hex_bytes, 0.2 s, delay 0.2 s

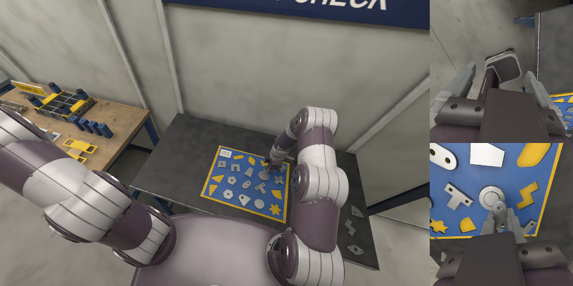R 292 803 427, 1 100 0, 15 0 99, 23. L -427 680 210, 0 100 0, 65 0 76, 94. Base. Camera 875, 0 80 60, 100 0 0

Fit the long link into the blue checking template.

A7B9A38297F980269DD8A800800800800800800000800800800
